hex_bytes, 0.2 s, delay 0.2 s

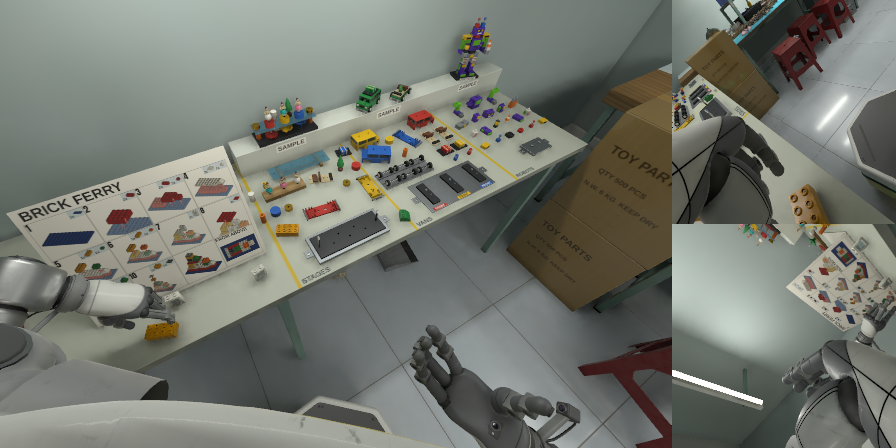R 166 368 74, -26 -95 18, -75 31 59, 104, tips 9 -10 133, 25 112 135, 7 113 135, -11 113 131. L -400 635 214, 0 100 1, -98 0 -18, 44, tips 12 -9 132, 16 -92 133, 7 -47 80, -10 -44 71. Base. Camera 701, 0 80 61, 100 0 0

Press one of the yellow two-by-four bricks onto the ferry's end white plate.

8008008008008008000008008008008008008008008008008008008008067F98397FE80F8009338067E57E68008197EB800800800800800800800800800
